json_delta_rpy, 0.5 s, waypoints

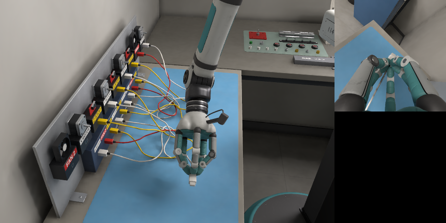R 587 164 98, 20 79 -58, 91 -37 -18, 7, tips 0 -12 145, 10 -3 144, 7 9 145, -6 10 145, -11 -4 145. Camera 723 708 688, -10 -80 -59, -99 14 -1

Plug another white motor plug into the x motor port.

{"arm": {"position": {"x": 51.0, "y": -14.7, "z": 22.0}, "rotation": {"roll": -0.3, "pitch": -2.2, "yaw": -31.0}, "grip": 0.00, "thumb": {"thumb_x": 0.0, "thumb_y": 2.9, "thumb_z": -1.5}, "index": {"index_x": -3.7, "index_y": 1.7, "index_z": -1.9}, "middle": {"middle_x": -2.6, "middle_y": -3.4, "middle_z": -2.1}, "ring": {"ring_x": 2.1, "ring_y": -4.7, "ring_z": -2.2}, "little": {"little_x": 4.7, "little_y": 2.4, "little_z": -2.3}}}
